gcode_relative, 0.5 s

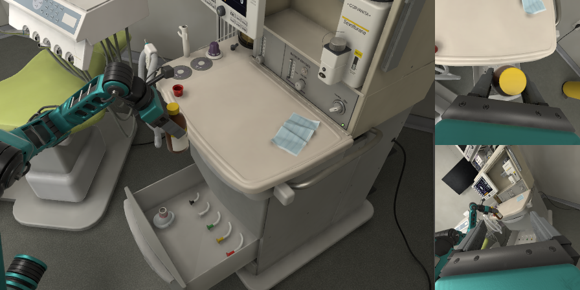R 370 -39 1071, 26 96 -7, 86 -26 -44, 94. L 300 542 940, 47 28 -84, 51 -86 0, 59. Camera 556 -107 1612, -15 66 -74, 98 21 -1

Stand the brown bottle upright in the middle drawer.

T2 G91 G1 X6.9 Y-42.2 Z-106.4 A0.5 B-0.2 C-13.5 S53.2
